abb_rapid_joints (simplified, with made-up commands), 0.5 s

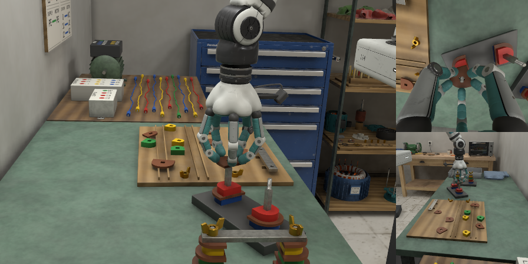R joints -23 36 111 0 33 -24, 518 191 120, 0 0 -100, 69 73 0, 38, tips 0 -26 146, 25 -5 144, 18 18 145, -17 23 145, -27 -10 146. Torso joints 763. Base. Camera 671 1071 451, -9 -95 -31, -100 9 4
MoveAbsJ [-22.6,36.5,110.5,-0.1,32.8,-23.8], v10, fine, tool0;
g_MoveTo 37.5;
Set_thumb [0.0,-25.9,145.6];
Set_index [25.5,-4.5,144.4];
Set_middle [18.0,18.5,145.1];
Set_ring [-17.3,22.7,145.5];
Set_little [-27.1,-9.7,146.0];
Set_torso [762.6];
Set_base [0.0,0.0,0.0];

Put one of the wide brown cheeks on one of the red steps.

MoveAbsJ [-22.6,40.6,109.5,-0.1,29.6,-23.8], v80, fine, tool0;
g_MoveTo 23.0;
Set_thumb [0.0,-18.4,142.2];
Set_index [14.0,-5.0,139.2];
Set_middle [8.1,11.3,139.5];
Set_ring [-9.4,13.0,139.7];
Set_little [-14.2,-4.2,139.9];
